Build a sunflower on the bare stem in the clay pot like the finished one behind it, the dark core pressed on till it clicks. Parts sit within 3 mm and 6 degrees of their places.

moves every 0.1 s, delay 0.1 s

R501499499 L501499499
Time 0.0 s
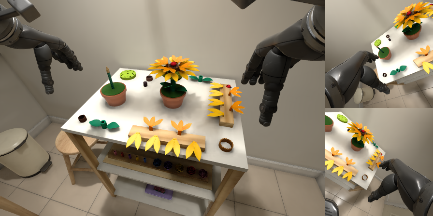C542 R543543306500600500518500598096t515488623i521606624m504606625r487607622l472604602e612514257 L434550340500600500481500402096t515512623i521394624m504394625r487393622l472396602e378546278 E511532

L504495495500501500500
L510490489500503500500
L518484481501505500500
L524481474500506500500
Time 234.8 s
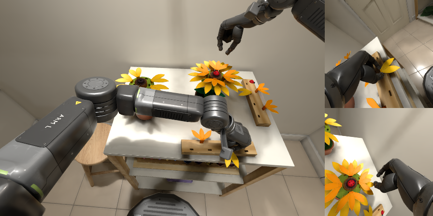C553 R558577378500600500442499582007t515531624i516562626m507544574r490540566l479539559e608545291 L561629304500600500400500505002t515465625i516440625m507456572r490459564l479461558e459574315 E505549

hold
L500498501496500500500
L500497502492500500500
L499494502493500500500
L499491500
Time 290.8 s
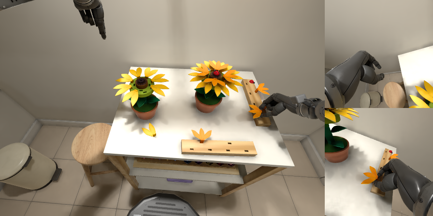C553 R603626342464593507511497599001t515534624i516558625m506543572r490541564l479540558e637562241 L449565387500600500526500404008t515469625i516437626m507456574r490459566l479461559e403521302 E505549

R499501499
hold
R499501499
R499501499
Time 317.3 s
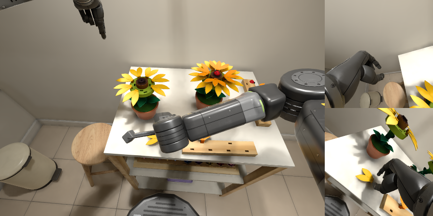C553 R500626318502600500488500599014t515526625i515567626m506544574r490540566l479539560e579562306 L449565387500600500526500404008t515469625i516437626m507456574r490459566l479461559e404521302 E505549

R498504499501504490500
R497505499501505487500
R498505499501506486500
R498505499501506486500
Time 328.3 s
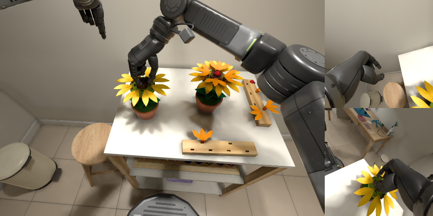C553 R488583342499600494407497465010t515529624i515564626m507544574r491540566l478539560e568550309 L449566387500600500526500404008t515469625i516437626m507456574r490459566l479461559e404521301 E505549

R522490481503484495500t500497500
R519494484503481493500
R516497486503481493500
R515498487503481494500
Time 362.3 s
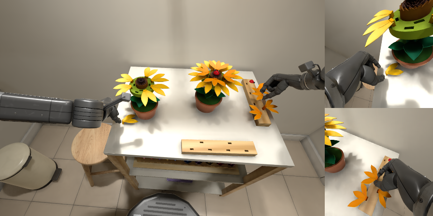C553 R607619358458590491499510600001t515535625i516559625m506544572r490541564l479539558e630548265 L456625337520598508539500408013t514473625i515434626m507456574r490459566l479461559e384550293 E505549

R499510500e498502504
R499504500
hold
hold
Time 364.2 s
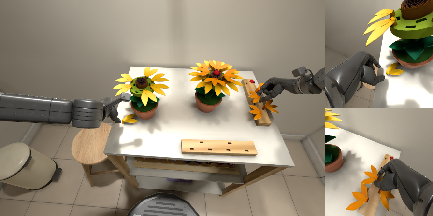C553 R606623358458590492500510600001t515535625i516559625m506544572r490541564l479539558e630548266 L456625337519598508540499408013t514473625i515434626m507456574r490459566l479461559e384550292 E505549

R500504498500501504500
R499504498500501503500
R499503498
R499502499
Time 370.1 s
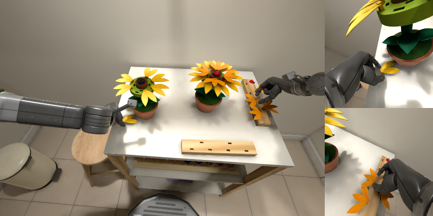C553 R605621358471596502508500600017t515524625i515569626m507544574r490541566l478539559e630542263 L459632337519598509540500408013t514473625i515434626m507456574r490459566l479461559e388554297 E505549

Li501506500
Li500504500
Lt500498499i500502499r500500499
Lt500497499i500503499m500501499l500500499
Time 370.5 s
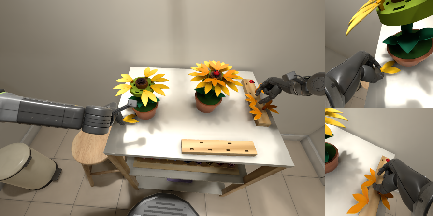C553 R605621358471596502508500600017t515524625i515569626m507544574r490541566l478539559e630542263 L459633337519598509540500408003t515466625i516440626m507456574r490459566l479461559e388554296 E505549

hold
Lm500500498r500500499
R499498499
hold
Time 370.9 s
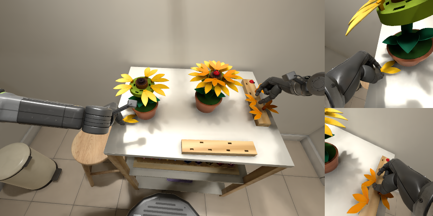C553 R605621358471596502508500600017t515524625i515569626m507544574r490541566l478539559e630542263 L459633337519598509540500408002t515465625i516441625m507456572r490459565l479461558e388554296 E505549

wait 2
L500498500
L500497499
L500495497501502500500
L500495493500505500500
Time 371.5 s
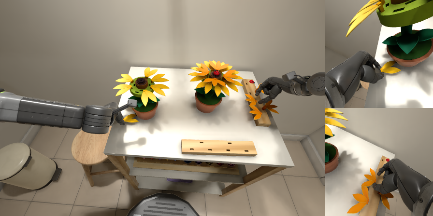C553 R605621358471596502508500600017t515524625i515569626m507544574r490541566l478539559e630542263 L459632337519598509539501408002t515465624i516441625m507456572r490459564l479461558e388554296 E505549

L501495488500510500500e491493492
L502495484500515499500e488494487
L503496481500518499500e485495484
L503498479500519500500e486497484
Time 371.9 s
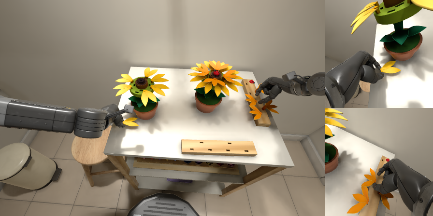C553 R605621358471596502508500600017t515524625i515569626m507544574r490541566l478539559e630542263 L460630332520598506524501403002t515465624i516441625m507456572r490459564l479461558e385552293 E505549

L503500479500519500500e486502482
L503501480500518500500e486506481
L502503483500516499500
L502503486500513499500
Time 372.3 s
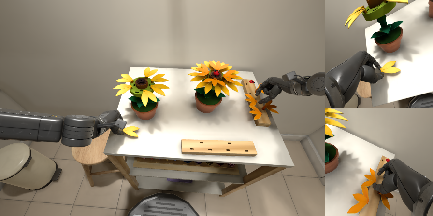C553 R605621358471596502508500600017t515524625i515569626m507544574r490541566l478539559e631542263 L461631324520598500499501400002t515465624i516441625m507456572r490459564l479461558e379553286 E505549

L501503490500508500500
L501502494500505500500i500501500
Lt500499500
L499501499t500501500i500499500
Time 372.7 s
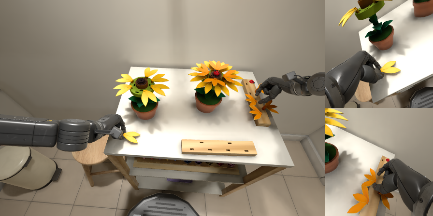C553 R605621358471596502508500600017t515524625i515569626m507544574r490541566l478539559e631542264 L462632321521598498487501401002t515465624i516441626m507456572r490459564l479461558e377554283 E505549

Lt500502500i500499500
Lt500503500i500498500
Li500497500
Lt500502500i500498500m500500501r500500501
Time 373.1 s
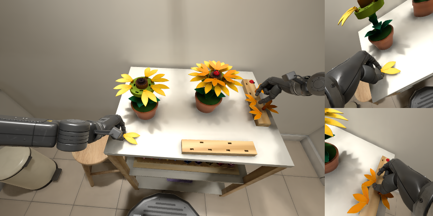C553 R605621358471596502508500600017t515524625i515569626m507544574r490541566l478539559e631542264 L462633321521598498487501401005t515467625i516440626m507456572r490459564l479461558e377554283 E505549

Ll500500501
Lt500502500i499498500m500500502
L500497499t500503500i499497500
L500496499500500501500t500502500r500500501
L501495500501500506500t500503500i500497500
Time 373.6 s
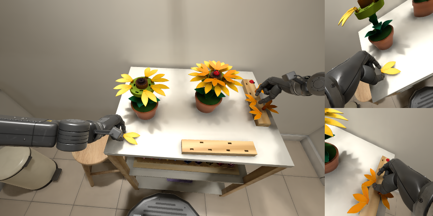C553 R605621358471596502508500600017t515524625i515569626m507544574r490541566l478539559e631542264 L462632321521598498487501401009t515470625i515436625m507456574r490459565l479461559e377554283 E505549

L502494499502500512500
L503493499502500515500i500498500
L503493499502500516500
L503493500502500516500e529491531
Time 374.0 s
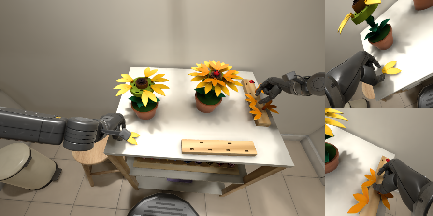C553 R605621358471596502508500600017t515524625i515569626m507544574r490541566l478539559e631542263 L462630321505600500487501401013t515473625i515434625m507456574r490460566l479461559e382552289 E505549

L503494499502500517500
L503494499502500516500
L502494498502500515500
L501495499501500510500
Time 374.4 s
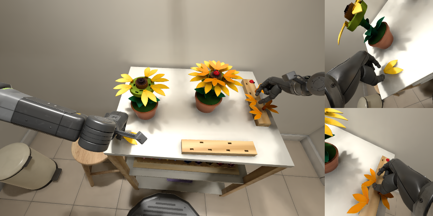C553 R605621358471596502508500600017t515524625i515569626m507544574r490541566l478539559e630542263 L462628320482598503487501401013t515473625i515434625m507456574r490460566l479461559e393549301 E505549

hold
hold
hold
hold
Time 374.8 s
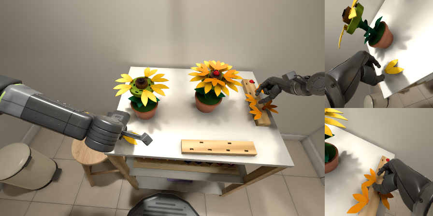C553 R605621358471596502508500600017t515524625i515569626m507544574r490541566l478539559e630542263 L462627320476597504487500401013t515473625i515434625m507456574r490460566l479461559e398549305 E505549

hold
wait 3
L501506499500504500500
L502512498500507500500
L501513498500506500500
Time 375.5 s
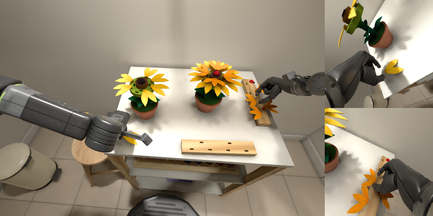C553 R605621358471596502508500600017t515524625i515569626m507544574r490541566l478539559e630542263 L463628321476597504485500401013t515473625i515434625m507456574r490460566l479461559e398549305 E505549

L500511499
L499506499
hold
hold
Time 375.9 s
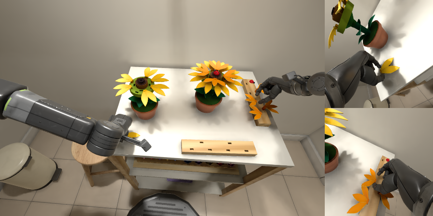C553 R605621358471596502508500600017t515524625i515569626m507544574r490541566l478539559e630542263 L463632320476597505480500402013t515473625i515434625m507456574r490460566l479461559e398552305 E505549

Lt500496500i500503500
Lt500494500i500505500
L499500500t500494500i500505500
Lt500495500i501505500
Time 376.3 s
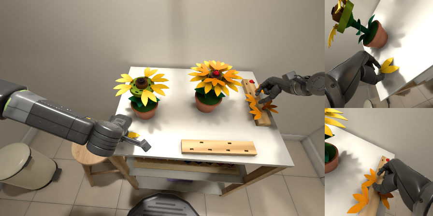C553 R605621358471596502508500600017t515524625i515569626m507544574r490541566l478539559e630542263 L463632320476597505480500402007t515469625i515437626m507456574r490460566l479461559e398552305 E505549

Lt500496500i501505500
Lt500498499i500502499m500501499r500500499
Lt500498499i500503499l500500499
Lt500497499m500500498r500500498
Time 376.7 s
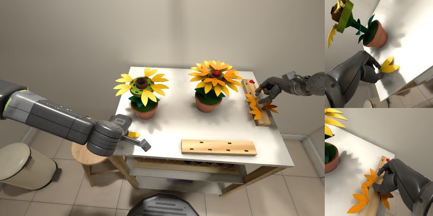C553 R605621358471596502508500600017t515524625i515569626m507544574r490541566l478539559e630542263 L463633320476597505480500402002t515465624i516441625m507456574r490459566l479461559e398552305 E505549

hold
hold
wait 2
L500497499
L500494499
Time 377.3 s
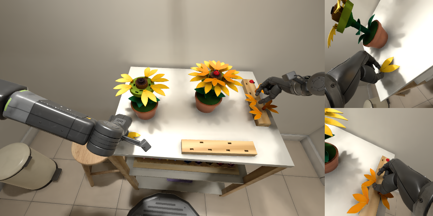C553 R605621358471596502508500600017t515524625i515569626m507544574r490541566l478539559e630542263 L463633320476597505480500402002t515465624i516441625m507456572r490460564l478461558e398552305 E505549

L499490499e500491500
L499486499
L501483498
L511483493
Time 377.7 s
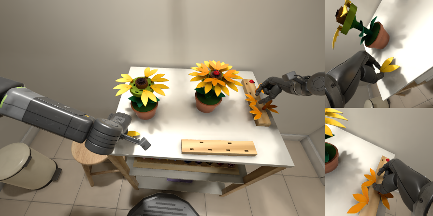C553 R605621358471596502508500600017t515524625i515569626m507544574r490541566l478539559e630542263 L463629320476597505480500402001t515465624i516441625m507456572r490460564l478461558e398549305 E505549

L524483488
L537481482e543496525
L545479479e555495528
L549476479e561495525
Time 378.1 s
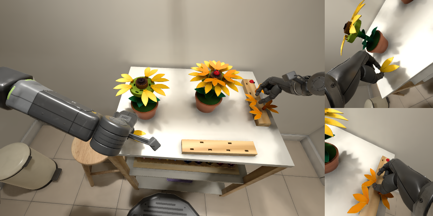C553 R605621358471596502508500600017t515524625i515569626m507544574r490541566l478539559e631542263 L472622316476597505480500402001t515465624i516441625m507456572r490460564l478461558e407547310 E505549

L549475480e561495520
L548472482500502499500e559482513
L545471484500504499500e553471507
L540468490500509498500e535470501
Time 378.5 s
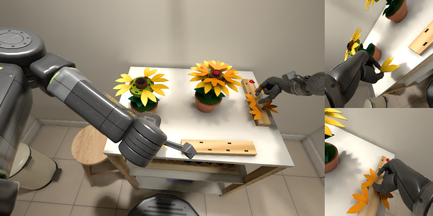C553 R605621358471596502508500600017t515524625i515569626m507544574r490541566l478539559e630542263 L491613308476597505479500402001t515465624i516441625m507456572r490460564l478461558e431544318 E505549

L533469494499515497500e515478497
L523472499498519496500e493483496
L514475504498520496500e479489496
L507477508498520496500e468498496
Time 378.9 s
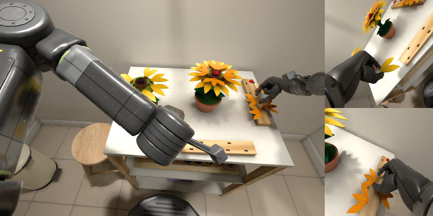C553 R604621358471596502508500600017t515524625i515569626m507544574r490541566l478539559e630542264 L506601306481598508462500408001t515465624i516441625m507456572r490460564l478461558e439534318 E505549

L503478511498520496500
L498479514498519496500
L494480516498519496500
L489481518498520496500
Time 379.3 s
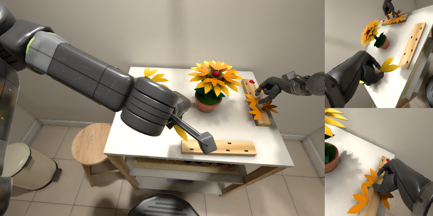C553 R605621358471596502508500600017t515524625i515569626m507544574r490541566l478539559e630542263 L508592310488599510438500421001t515465624i516441625m507456572r490460564l478461558e425533315 E505549

L487482519498520497500
L484484519497520497500
L484486519497520498500
L482488519497520498500
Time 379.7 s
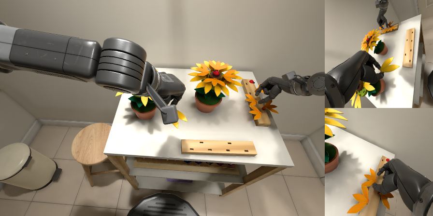C553 R605621358471596502508500600017t515524625i515569626m507544574r490541566l478539559e630542263 L504585318495600508419501441001t515465624i516441625m507456572r490460564l478461558e408534309 E505549

L482488519497520498500
L481490520497519498500
L480492520497520498500
L479495519496520498500
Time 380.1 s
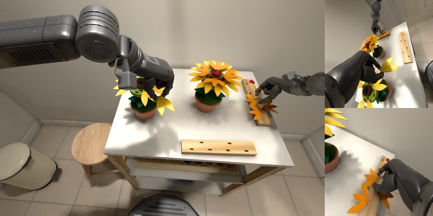C553 R605621358471596502508500600017t515524625i515569626m507544574r490541566l478539559e630542263 L498581326499600504406501465001t515465624i516441625m507456572r490460564l478461558e398538304 E505549

L479497518496520499500
L479499518497520499500
L480501518497520500500
L480504518497520500500e507508506
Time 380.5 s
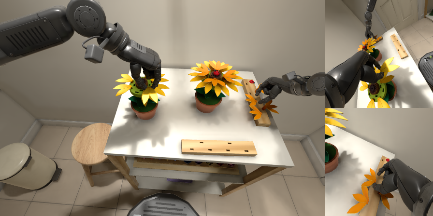C553 R605621358471596502508500600017t515524625i515569626m507544574r490541566l478539559e630542263 L490580334502600499400502492001t515465624i516441625m507456572r490460564l478461558e396544302 E505549

L480507517496520500500e510506508
L482509515497519500500
L484512512497517501500
L489513508498513501500
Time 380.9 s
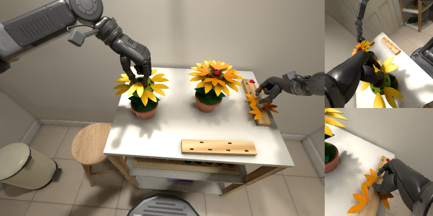C553 R605621358471596502508500600017t515524625i515569626m507544574r490541566l478539559e630542263 L482582341501600493402502519001t515465624i516441625m507456572r490460564l478461558e399547305 E505549

L492513505499510501500
L496512502499509501500
L498510501499507501500
L499506500
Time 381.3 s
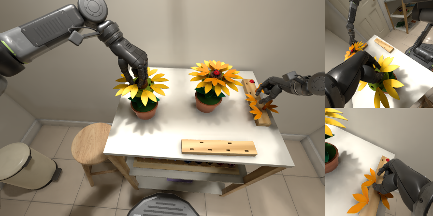C553 R605621358471596502508500600017t515524625i515569626m507544574r490541566l478539559e631542263 L479587344499600490406502535001t515465624i516441625m507456572r490460564l478461558e403550308 E505549

L499502499500501500500
hold
hold
L499499499500500500500
hold
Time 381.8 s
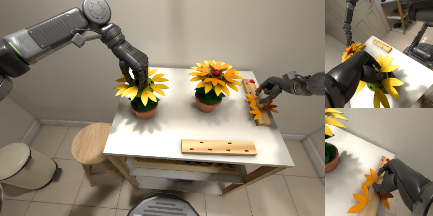C553 R605621358471596502508500600017t515524625i515569626m507544574r490541566l478539559e630542263 L479589344498599490408502538001t515465624i516441625m507456572r490460564l478461558e404551308 E505549

hold
L498501500
L498503501499500499500
L498504501
L499503500
L499502499
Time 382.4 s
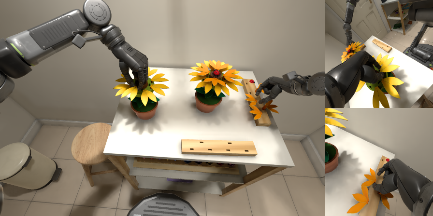C553 R605621358471596502508500600017t515524625i515569626m507544574r490541566l478539559e630542263 L479591344499599489408503538001t515465624i516441625m507456572r490460564l478461558e404552308 E505549

L499502499
hold
hold
L499500499
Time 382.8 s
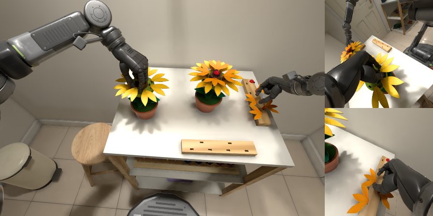C553 R605621358471596502508500600017t515524625i515569626m507544574r490541566l478539559e630542263 L479592344499599489408503538001t515465624i516441625m507456572r490460564l478461558e404552308 E505549

Lt499499500
L499500499t500499500i500501500
Lt500501500i500499500
Li500498500
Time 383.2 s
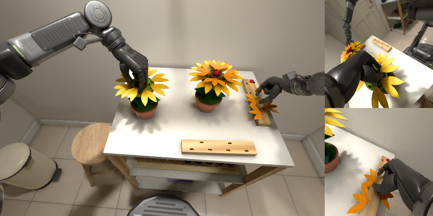C553 R605621358471596502508500600017t515524625i515569626m507544574r490541566l478539559e630542263 L479592344499599489408503538002t515465624i516441625m507456572r490460564l478461558e404552308 E505549

Lt501502500i500498500
Lt500502500i499498500
Lt500502500
Lt500502500i500499500m500500501r500500501l500500501
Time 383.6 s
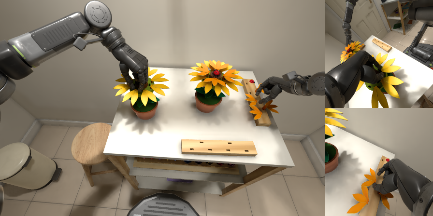C553 R605621358471596502508500600017t515524625i515569626m507544574r490541566l478539559e630542263 L479592344499599489408503538004t515467624i516439625m507456572r490460564l478461558e404552308 E505549

Li500499500m500500502
Lr500500502
hold
hold
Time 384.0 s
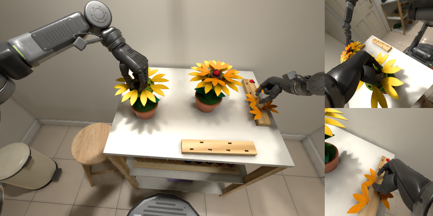C553 R605621358471596502508500600017t515524625i515569626m507544574r490541566l478539559e630542263 L479592344499599489408503538007t515469624i515438625m507456574r490460565l478461559e404552308 E505549

L499496499
L499493499
L499489499
L499488499
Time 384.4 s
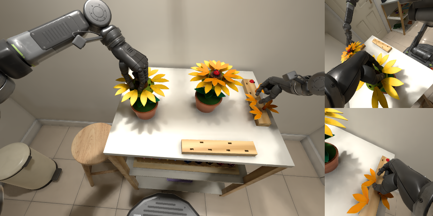C553 R605621358471596502508500600017t515524625i515569626m507544574r490541566l478539559e630542263 L479590344499599489408503538007t515469624i515438625m507456574r490460566l478461559e404552308 E505549

L499486499
L499485499
L499486499
L499489499
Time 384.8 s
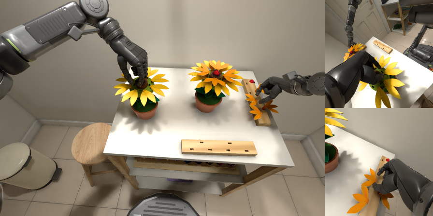C553 R605621358471596502508500600017t515524625i515569626m507544574r490541566l478539559e630542263 L479585344499599489408503538007t515469624i515438625m507456574r490460566l478461559e404550309 E505549

L499493499e501495500
Le500494500
hold
hold
